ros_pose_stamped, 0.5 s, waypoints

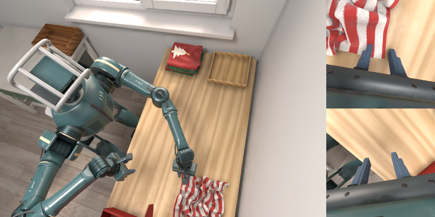R 352 -161 184, 13 22 -97, 89 -46 1, 46. L 584 -85 16, 6 -33 -94, -98 -17 0, 35. Base. Camera 661 -157 1045, -30 33 -89, 90 42 -14
right_pose: {position: {x: 0.3525, y: -0.1609, z: 0.1840}, orientation: {x: -0.847, y: -0.516, z: -0.113, w: 0.060}}
right_gripper: {position: 0.0460}
left_pose: {position: {x: 0.5835, y: -0.0848, z: 0.0156}, orientation: {x: 0.755, y: -0.634, z: 0.130, w: 0.108}}
left_gripper: {position: 0.0352}
base: {forward: 0.0000, left: 0.0000, turn_left: 0.000}

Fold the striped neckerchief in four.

right_pose: {position: {x: 0.3529, y: -0.1610, z: 0.1839}, orientation: {x: -0.847, y: -0.516, z: -0.113, w: 0.060}}
left_pose: {position: {x: 0.5883, y: -0.0836, z: 0.0117}, orientation: {x: 0.756, y: -0.633, z: 0.128, w: 0.110}}
left_gripper: {position: 0.0256}
